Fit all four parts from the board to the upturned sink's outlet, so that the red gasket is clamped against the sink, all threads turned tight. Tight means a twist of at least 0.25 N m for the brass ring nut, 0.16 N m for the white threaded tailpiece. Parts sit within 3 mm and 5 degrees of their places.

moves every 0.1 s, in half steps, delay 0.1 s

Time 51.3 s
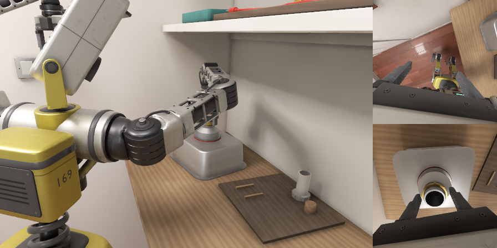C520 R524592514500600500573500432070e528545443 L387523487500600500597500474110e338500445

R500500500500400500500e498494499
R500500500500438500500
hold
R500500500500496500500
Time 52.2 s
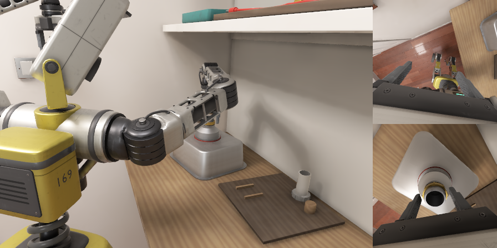C520 R524592514500600500599500484063e528545443 L387523487500600500597500474110e338500445

R500500500500500500493
hold
R500500500500500500493
hold
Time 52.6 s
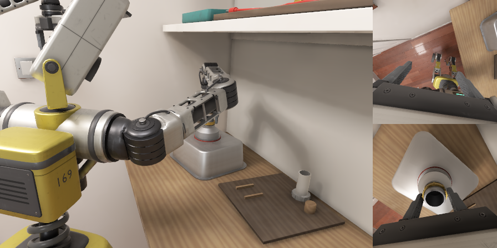C520 R524592514500600500599500483059e528545443 L387523487500600500597500474110e338500445

hold
R500500500500508500500
R500500500500546500500
R500500500500586500500
R500500500500604500500
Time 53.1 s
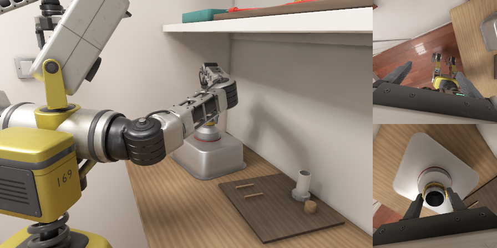C520 R524592514500600500592500460059e528545443 L387523487500600500597500474110e338500445

R500500500500608500500
R500500500500608500500
R500500500500608500500
R500500500500608500500
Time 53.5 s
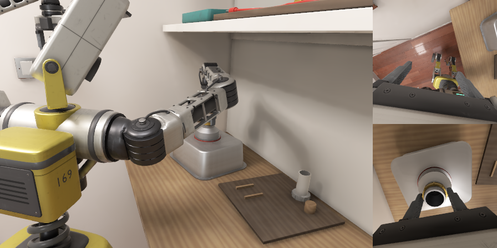C520 R524593514500600500533500406059e528545443 L387523487500600500597500474110e338500445

R500500500500608500500
R500500500500608500500
R500500500500608500500
R501500498500608500500e498490499
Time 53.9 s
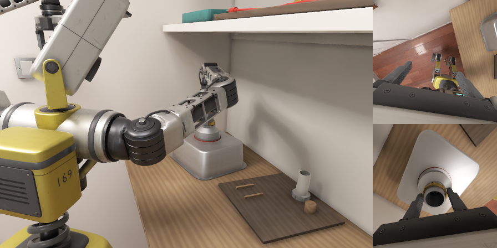C520 R524593514500600500453500412059e528544443 L387523487500600500597500474110e338500445

R501500498500608500500
R501500498499608502500
R501500498499608502500
R501500498500608500500
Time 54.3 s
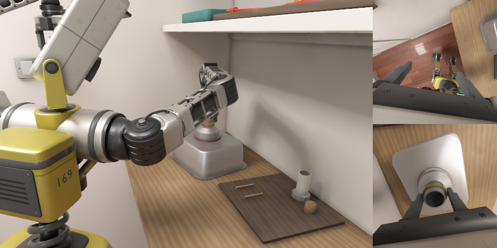C520 R524593515500600500403500475059e527542442 L387523487500600500597500474110e338500445

R501500498499608502500
R501500498499608502500
R500500500499608502500e496488500
R498500499499608502500
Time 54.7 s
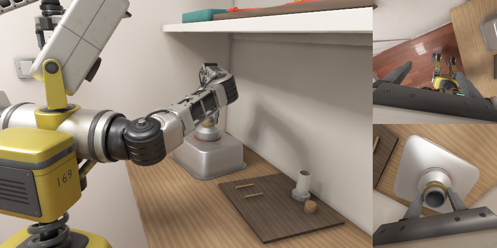C520 R524593514500600500416500554059e527541442 L387523487500600500597500474110e338500445

R498500499500608500500
R498500499500608500500
R498500499500608500500
R500500500500608500500
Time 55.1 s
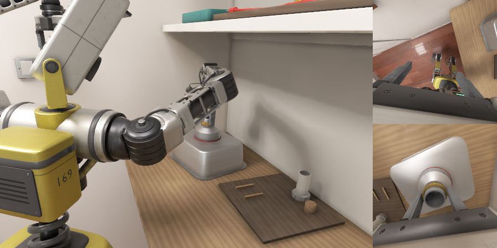C520 R524593514500600500483500599059e526539442 L388523487500600500597500474110e338499445

R500500500499608502500
R500500500499608502500
R500500500500608500500
R500500500500608500500e493486501
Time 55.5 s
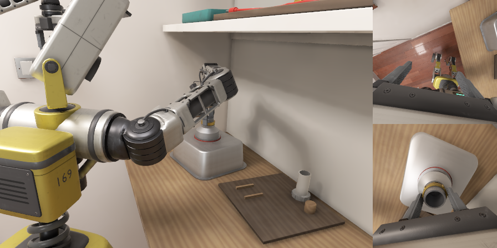C520 R524593514500600500561500579059e526538442 L387523487500600500597500474110e338499445

R500500500499600502500
R500500500499562502500
R500500500500522500500
hold
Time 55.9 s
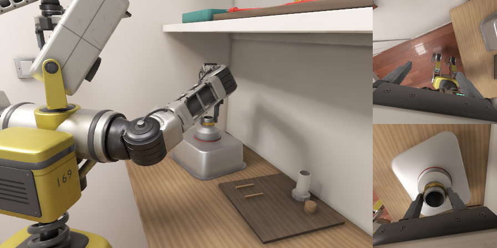C520 R524593514500600500594500533059e525537442 L387523487500600500597500474110e338500445

hold
R500500500500500500511
hold
R500500500500492500500
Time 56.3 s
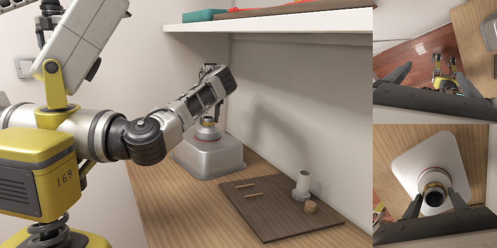C520 R524593514500600500595500531070e525536442 L387523487500600500597500474110e338500445

R500500500500454500500
R500500500500412500500
R500500500500396500500
R500500500500392500500
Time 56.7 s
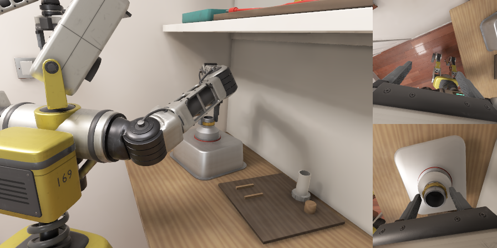C520 R524593514500600500578500562070e525537442 L387523487500600500597500474110e338500445

R500500500500392500500
R500500500500392500500
R500500500500392500500
R500500500501392498500
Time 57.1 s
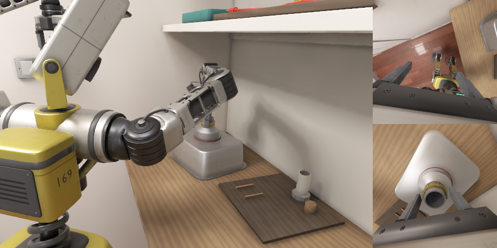C520 R524593514500600500497500600070e526540442 L387523487500600500597500474110e338500445

R500502500501392498500
R500502500500392500500e500500500
R500500500500392500500
R500498500500392500500
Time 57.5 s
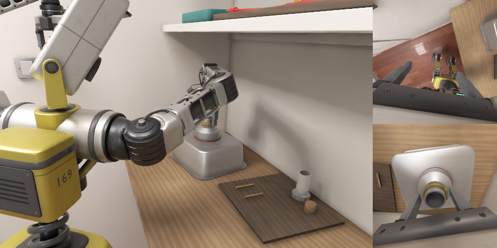C520 R524593514500600500431500573070e527541442 L387523487500600500597500474110e338500445

R500500500500394500500
R500500500500394500500
R500500500500392500500
R500500500500392500500
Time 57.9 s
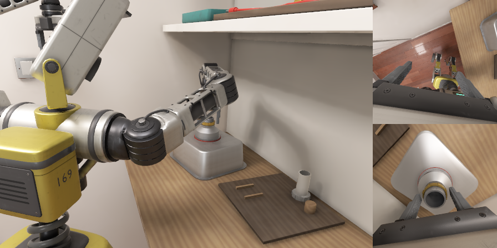C520 R524593514500600500401500489070e527543443 L387523487500600500597500474110e338500445

R500500500502392501500
R500500500500392500500
R500500500500392500500
R500500500500392500500
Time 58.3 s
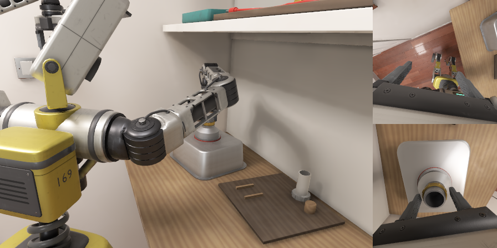C520 R524593514500600500433500426070e528544442 L387523487500600500597500474110e338500445

R500500500500392500500e498496499
R500500500500392500500
R500500500500392500500
R500502500500392500500
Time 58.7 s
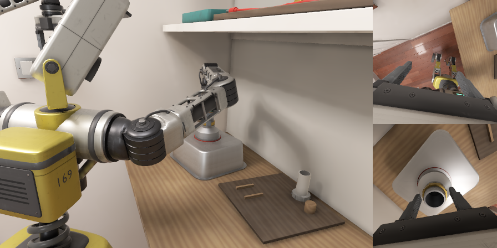C520 R524593514500600500510500400070e528544443 L387523487500600500597500474110e338500445

R500500500500392500500
R500500500500392500500
R500500500500392500500
R500500500500400500500
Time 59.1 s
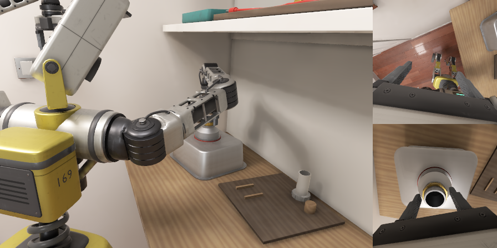C520 R524593514500600500586500448070e528546443 L387523487500600500597500474110e338500445

R500500500500438500500
hold
hold
R500500500500500500493
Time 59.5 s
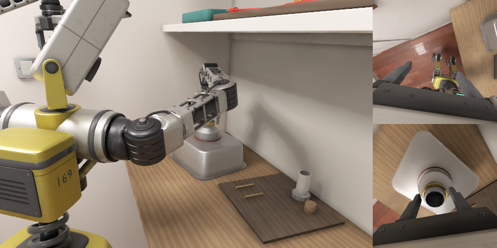C520 R524593514500600500599500484070e528546443 L387523487500600500597500474110e338500445

hold
hold
R500500500500500500493
hold
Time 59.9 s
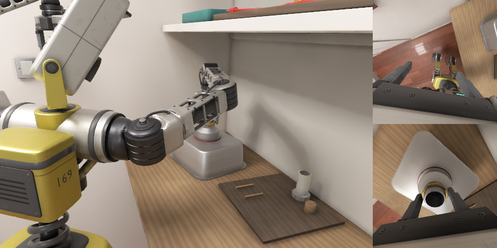C520 R524593514500600500599500484057e528546443 L387523487500600500597500474110e338500445

R500500500500500500493
hold
hold
R500500500500508500500
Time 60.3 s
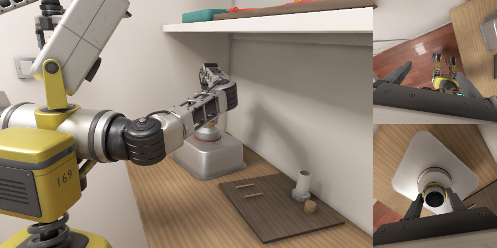C520 R524593514500600500599500484057e528546443 L387523487500600500597500474110e338500445

R500500500500546500500
R500500500500588500500
R500500500500604500500
R500500500500606500500e499490497
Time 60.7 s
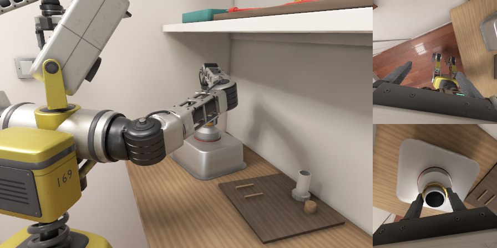C520 R524593514500600500576500435057e528546443 L387523487500600500597500474110e338500445

R500500500500608500500
R500500500500608500500
R500500500500608500500
R500500500500608500500
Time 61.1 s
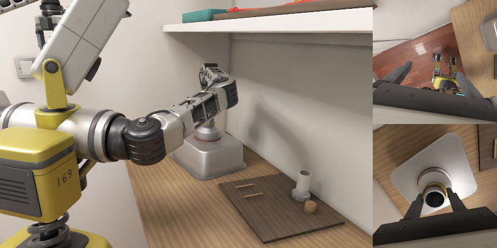C520 R524593514500600500514500401057e528545443 L387523487500600500597500474110e338500445

R500500500500608500500
R500500500500608500500
R501500498500608500500
R501500498500608500500e497488501
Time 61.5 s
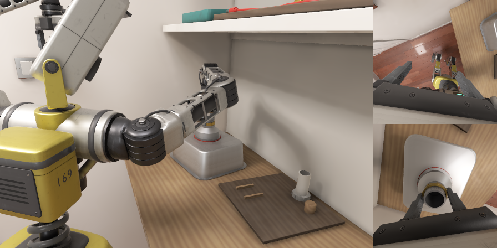C520 R524593514500600500429500430057e528544443 L387523487500600500597500474110e338500445

R501500498500608500500
R501500498500608500500
R500500500499608502500
R500500500499608502500
